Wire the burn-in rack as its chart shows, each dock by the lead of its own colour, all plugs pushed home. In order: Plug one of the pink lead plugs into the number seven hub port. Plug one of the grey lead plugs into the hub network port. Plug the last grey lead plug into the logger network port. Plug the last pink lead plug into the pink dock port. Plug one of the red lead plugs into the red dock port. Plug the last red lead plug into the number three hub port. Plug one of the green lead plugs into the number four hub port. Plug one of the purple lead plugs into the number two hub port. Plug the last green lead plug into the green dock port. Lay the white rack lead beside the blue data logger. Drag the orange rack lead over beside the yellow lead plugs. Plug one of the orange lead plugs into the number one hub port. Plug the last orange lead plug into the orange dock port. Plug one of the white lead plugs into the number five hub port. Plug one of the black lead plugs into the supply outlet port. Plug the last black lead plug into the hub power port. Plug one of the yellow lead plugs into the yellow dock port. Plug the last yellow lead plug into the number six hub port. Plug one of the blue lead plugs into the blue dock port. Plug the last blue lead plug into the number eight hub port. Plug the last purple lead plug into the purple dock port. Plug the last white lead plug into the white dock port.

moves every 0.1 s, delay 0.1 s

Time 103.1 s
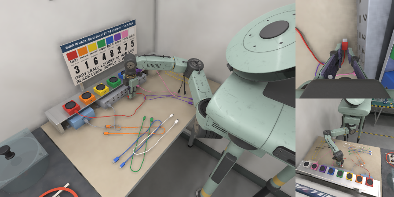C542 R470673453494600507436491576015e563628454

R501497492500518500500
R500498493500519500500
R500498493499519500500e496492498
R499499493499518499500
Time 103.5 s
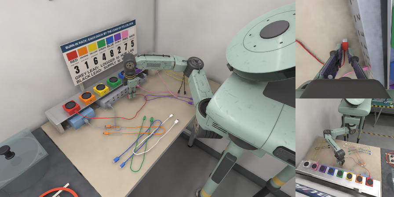C542 R471672450496600508458491590015e562626453

R499499493500518500500
R498499493500519500500
R499499493500519500500
R499500493500518500500e495493498
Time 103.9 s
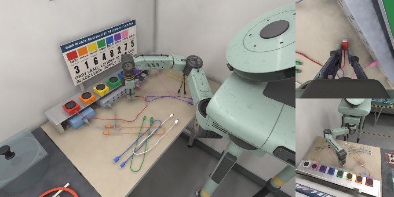C542 R470671447499600509484491598015e560623453

R499500494500518500500
R498499495499518500500
R498500496499518500500
R498500497500518500500e495493498
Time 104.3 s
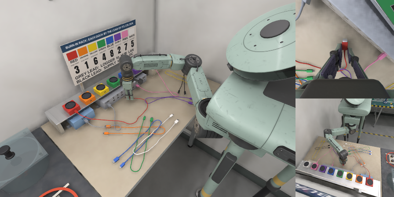C542 R469671445501600508511492599015e558621452

R498500497500519500500
R497499498500519500500
R496501499500519500500
R495501500500518500500
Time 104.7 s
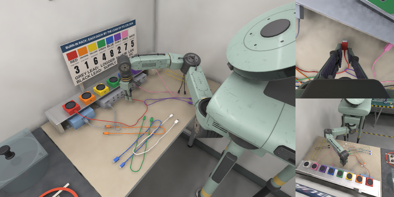C542 R468671444503600508534492594015e556619451

R494501501500518500500
R493501503500517500500e493495497
R491501506500512500500
R490501507500506501500
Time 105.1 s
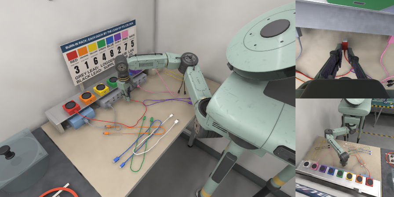C542 R466672444505600507558492581015e552617450

R491501506500503501500
R494500504
R496499503501500500500
R498500502
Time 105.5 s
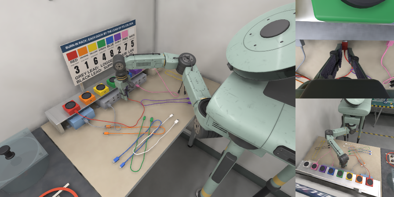C542 R462672447505600506563492577015e549618450

R499500501
hold
hold
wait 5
R499500501
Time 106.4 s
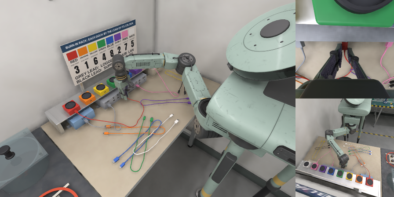C542 R462672447505600507563492578015e549618450

hold
R498501502
hold
R498501502
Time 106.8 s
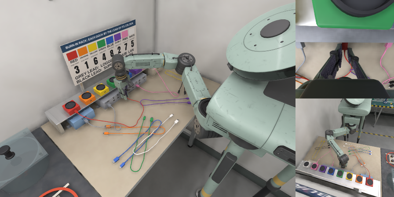C542 R461672448505600507563492578015e548618450

hold
R498501502
R498500502
R498500502500500500500
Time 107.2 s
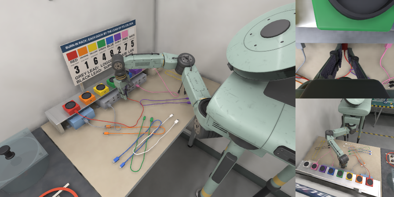C542 R461672448505600507563492578015e548618450

hold
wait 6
R498501502
R497500503
R496501504
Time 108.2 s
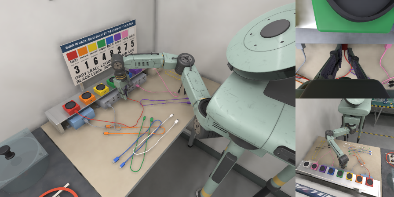C542 R461672448506600506562492578015e548618450

R496501504
hold
hold
hold
